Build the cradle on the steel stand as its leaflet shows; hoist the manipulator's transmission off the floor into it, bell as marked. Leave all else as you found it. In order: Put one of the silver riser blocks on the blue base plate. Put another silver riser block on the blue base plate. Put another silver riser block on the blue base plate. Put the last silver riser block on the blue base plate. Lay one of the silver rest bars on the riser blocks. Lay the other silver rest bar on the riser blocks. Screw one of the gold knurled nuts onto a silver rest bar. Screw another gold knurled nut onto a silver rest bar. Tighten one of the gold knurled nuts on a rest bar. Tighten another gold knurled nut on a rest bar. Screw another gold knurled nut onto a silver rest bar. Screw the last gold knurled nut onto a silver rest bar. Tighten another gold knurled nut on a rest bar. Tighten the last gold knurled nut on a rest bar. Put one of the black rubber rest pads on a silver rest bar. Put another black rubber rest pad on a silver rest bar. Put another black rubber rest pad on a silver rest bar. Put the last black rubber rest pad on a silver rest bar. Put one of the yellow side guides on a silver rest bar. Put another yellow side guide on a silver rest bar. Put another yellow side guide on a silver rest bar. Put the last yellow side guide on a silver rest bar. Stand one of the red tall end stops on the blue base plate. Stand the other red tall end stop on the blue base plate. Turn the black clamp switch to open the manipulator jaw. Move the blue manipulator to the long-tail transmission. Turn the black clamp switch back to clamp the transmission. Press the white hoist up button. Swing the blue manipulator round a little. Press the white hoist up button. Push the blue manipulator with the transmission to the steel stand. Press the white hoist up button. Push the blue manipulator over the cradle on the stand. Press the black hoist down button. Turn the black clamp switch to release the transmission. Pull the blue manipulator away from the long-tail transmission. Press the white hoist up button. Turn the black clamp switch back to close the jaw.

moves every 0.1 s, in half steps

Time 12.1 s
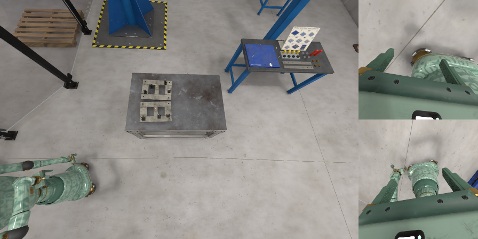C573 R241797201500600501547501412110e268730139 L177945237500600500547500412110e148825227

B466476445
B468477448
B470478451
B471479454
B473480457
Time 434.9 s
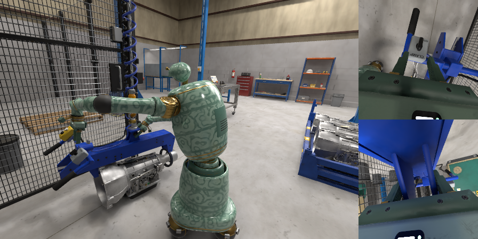C517 R400645589436557448565503424081e506600611 L350608471488599490429499570045e414541435

hold
R504504500
R506498502
R524482518
R538462540
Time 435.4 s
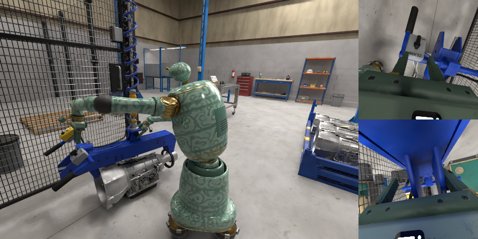C517 R402645590436558449564503423102e509601614 L350608471488599489429499570045e415541435

R548452554
R548450554
R502498500500500500500 B500500500
hold
hold
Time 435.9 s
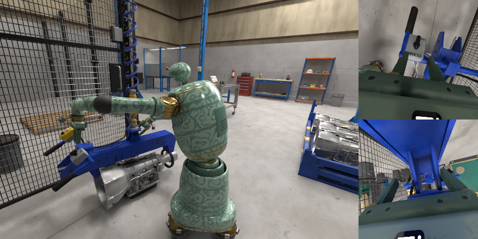C517 R407640594435558451563504422101e515601619 L350608471488599489429499570045e414541435

hold
hold
hold
hold
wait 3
R502496506
